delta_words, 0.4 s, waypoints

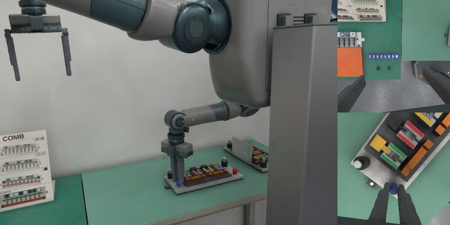R 11 554 1043, 0 100 0, 77 0 -63, 19. L -373 73 822, 0 100 0, 88 0 48, 128. Base. Camera 608, -1 25 97, 100 5 0

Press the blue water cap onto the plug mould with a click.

R down 12 tipaway 0 close 19 L right 0 tipaway 0 B500501500
